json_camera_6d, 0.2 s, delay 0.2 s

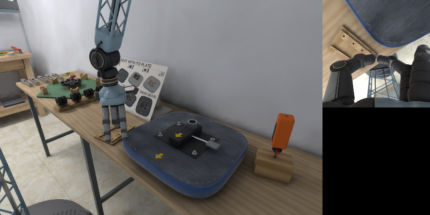R -177 71 820, 9 91 41, 11 40 -91, 3, tips 0 -14 158, 30 110 169, 0 12 160, -30 110 168. Base. Camera 1288, -2 -91 -43
{"arm": {"position": [-0.177, 0.071, 0.820], "rotation": [0.990, -0.128, 0.063, 0.109, 0.400, -0.910], "gripper": 0.003, "thumb": [0.000, -0.014, 0.158], "index": [0.030, 0.110, 0.169], "middle": [0.000, 0.012, 0.160], "ring": [-0.030, 0.110, 0.168]}, "base": [0.000, 0.000, 0.000]}

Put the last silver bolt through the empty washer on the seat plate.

{"arm": {"position": [-0.082, 0.056, 0.776], "rotation": [0.952, -0.301, -0.050, 0.084, 0.418, -0.905], "gripper": 0.000, "thumb": [0.000, -0.011, 0.157], "index": [0.030, 0.114, 0.165], "middle": [0.000, 0.008, 0.158], "ring": [-0.030, 0.108, 0.169]}, "base": [0.000, 0.000, 0.000]}
